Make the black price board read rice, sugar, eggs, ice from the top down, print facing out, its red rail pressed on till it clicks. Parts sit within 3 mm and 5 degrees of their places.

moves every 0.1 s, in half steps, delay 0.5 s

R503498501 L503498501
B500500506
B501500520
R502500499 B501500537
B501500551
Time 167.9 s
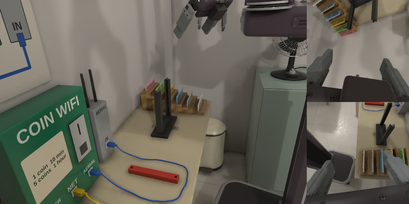C524 R561529510482574435402487512094e588422536 L525521420462573557415498447094e561413402

L501500497 B502501558
B502501557
B501500548
B501500532
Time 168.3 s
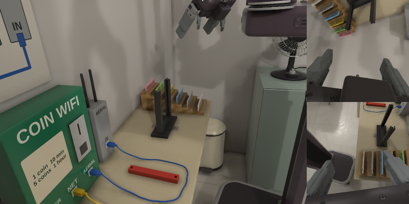C524 R559529508485574434401487508094e586421536 L527521417460573555418498443094e563413401

B501500514
hold
hold
hold
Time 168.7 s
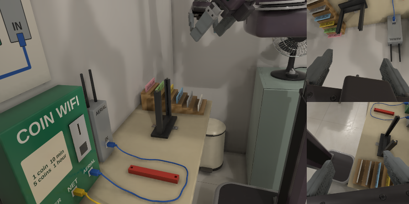C524 R551529498495574433401487493094e572422529 L533521403452573549427498432094e572413393

hold
hold
R490524499506502494490
R480552498513504487476
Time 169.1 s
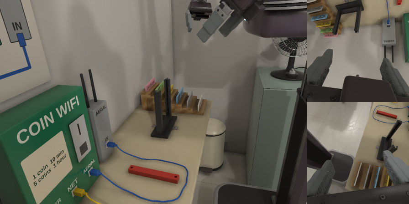C524 R548529495499574433402487487094e568422527 L536521399449573546431498427094e575413390

R471568499517506482500
R466576498520510483485
R464578499522512486500
R464574499521514489486
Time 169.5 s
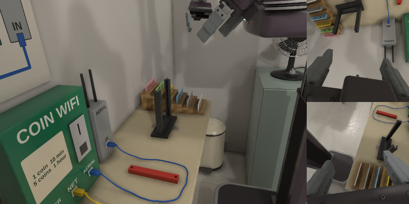C524 R548530495499574433402487488094e568422527 L536521399449573546431498427094e575413391

R466570498522516493500
R466566498523516495485
R466562498521518496500
R466558498519518500500
